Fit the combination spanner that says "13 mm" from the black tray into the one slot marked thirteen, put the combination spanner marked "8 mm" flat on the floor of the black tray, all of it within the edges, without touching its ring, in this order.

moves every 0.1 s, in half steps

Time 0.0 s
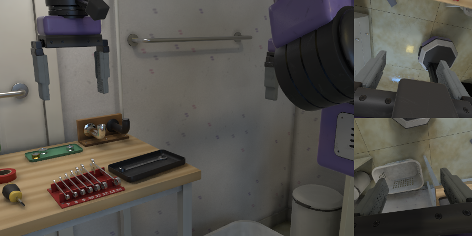C515 R562542451500600500418500443094e639466477 L453531402500600500582500557094e531449385

hold
R498500502502498502500 L501504508500504500500
R495502507506494503500 L504512518502508500500
R485506514513486507500 L509528541504518500500
R478510521519478510500 L513542563506526499500
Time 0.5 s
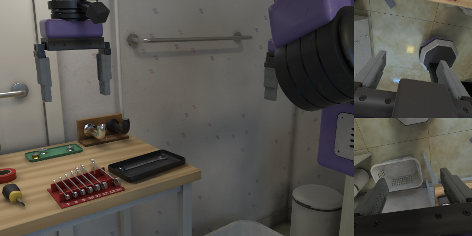C515 R561542452498600503420501440094e638466477 L454533405500600501584499554094e530449385

R471514525524472513500 L515556583508536499500
R467514530526468517500 L518562593508540501500
R465514532528466517500 L519566596510542501500
R465514532530466517500 L521564598510542501500e478528533
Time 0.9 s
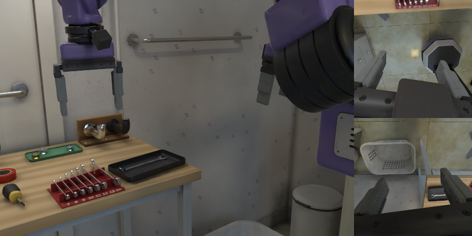C515 R556545457489598515430503428094e637465476 L456542418501600504593498536094e527453389

R465514530530466519500 L521566598510544499500
R465514528530466519500 L519566600510544501500
R465512528530466519500 L519566600510544501500
R465512530530466517500 L521566600510544501500
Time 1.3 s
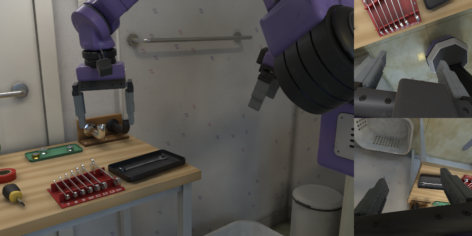C515 R549547463473591530448512416094e636464475 L460555437503599510600496507094e522459395

R465512528530466517500 L521564598510544501500
R463512528528466517500 L521566598512544501476
R465512526528468519500 L519566598512542501500e468560540
R465510526528468519500 L519566598510542499500
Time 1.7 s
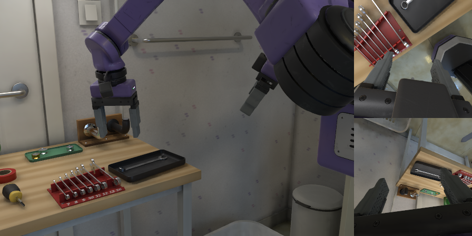C515 R543550468457582538464523410094e634464475 L464566455507599515598496481070e515468402

R465510526530466519500 L521566598510542499500
R465510526530466517500 L521564598510544501500
R465510526530466517500 L521564596512542501500
R466510524528468517500 L519562594510542501500
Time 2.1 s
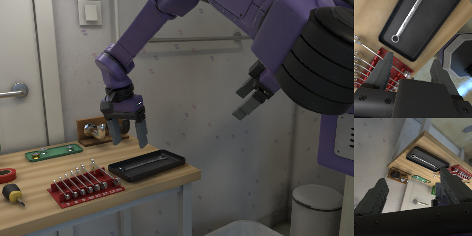C515 R536551472441569541480537409094e633466476 L467578472511598517590498456070e510481408

R472508519524474515500 L517552579508534501500
R479506512517480512500 L513540559506526501500
R489502507511488507500 L506522536506516501500
L504510516
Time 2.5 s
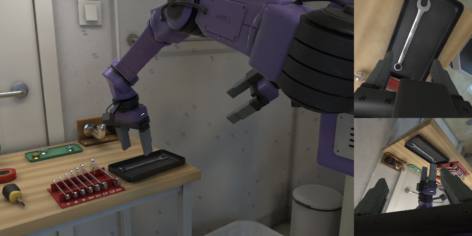C515 R532553475430560540489546412094e632469479 L470586483514597518581499441070e507495412

hold
R500500500 L500500500
hold
hold
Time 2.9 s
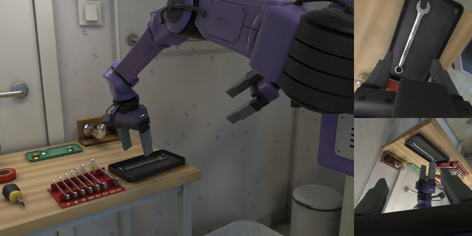C515 R532553475430559540490547412094e632469479 L470586484514597520580500440070e507496412

hold
R496500502504496502500 L505506506500500500474
R491502505509492505500 L510514513
R481506512515482508500 L521528528500502500500
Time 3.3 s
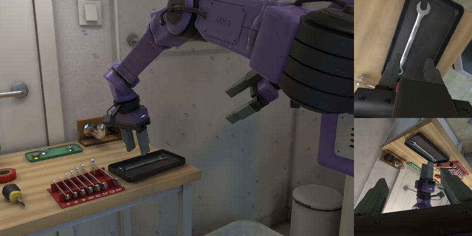C515 R532553475429558540491549413094e632470479 L471587484514597520580500440044e507497413

R474508519519476512500 L526538537500504500500
R470510521526470515500 L529542539500506500500
R468510522528468517500e510556535 L522542532
R468510518528468517500 L512536517
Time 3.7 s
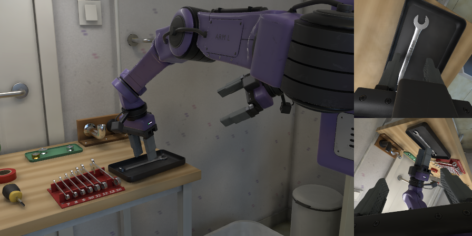C515 R527554479418546535500560420094e632476483 L475594491515597519578500438044e508507415

R470508518526468517500 L505530508
R477506513522474514500 L500522502
R485504510515482510500 L500516500
R492502505
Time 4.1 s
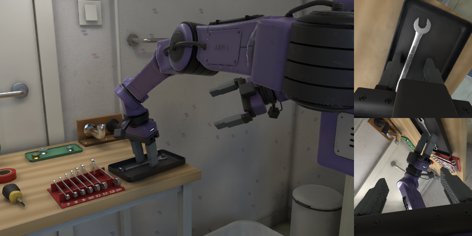C515 R522556481410535526507571429094e635485488 L476598492515597519578500438044e508512415

hold
hold
hold
L500500500500500500491
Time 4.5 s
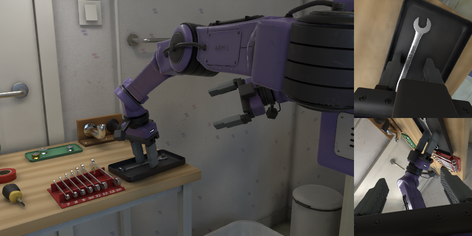C515 R522556482409534525507571430094e635486489 L476598491515597519578500438044e508513415

hold
L502500498
hold
R498500500502498502460 L502498498500500500491
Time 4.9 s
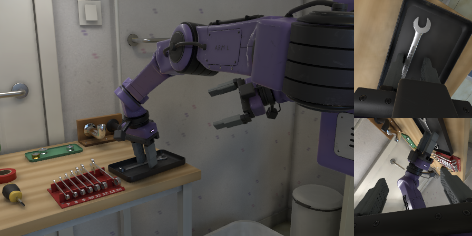C515 R522556482409534525507571430094e635486489 L476599491515597519578500438035e508512415

R494500503506494503460
R489504505511488507460 L500500498500500500491
R481506510517480510468
R477508515521476512500 L500500498500500500483
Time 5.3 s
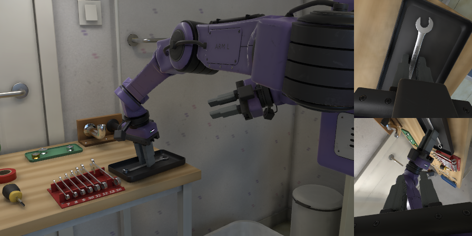C515 R520556482407529521509575435021e635490490 L476599491515597519578500438017e508512415

R474508517524472513500
R474510515526470515500 L502494500
R474510515526468517500e520586516 L502486500
R474510515528468517500e519588512 L502468498500504500500
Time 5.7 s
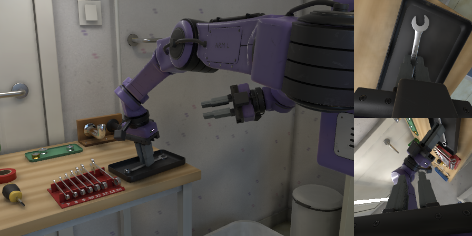C515 R515558485402519508512585449022e638501493 L476598491515597519578500438010e508510415

R476510519528470515500e515586508 L502448496500508500500
R476512519528470515500 L501430490500516500500
R476512519526470515500 L502418482500524500500
R476514515526470515500 L501414474500534500500e503430488
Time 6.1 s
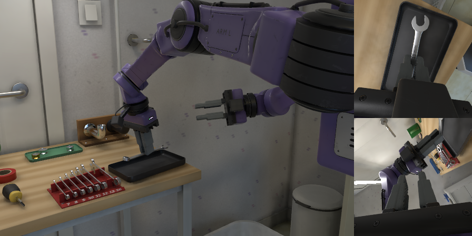C515 R510560488401510493512593466022e638514494 L476587490516597518573501432010e508501414

R475512513526468515500 L501410470498540500500e502434486
R475512511528468515500 L500410468498544498500e502442482
R477512513528468515500 L502412468498542498500
R477512513526470515500 L503424472500538498500
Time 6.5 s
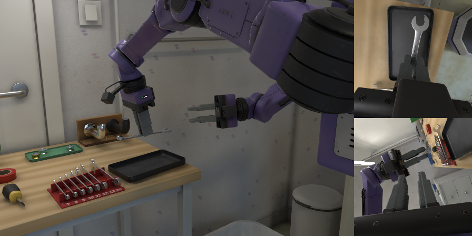C515 R506562491403503475508598484022e628513492 L476572484520597513554500416010e509489411

R477512513526472515500 L502444480500528500500
R481512512522476514500 L500466486500518500500
R485510510517482510500 L499484494
R492506505511488505500
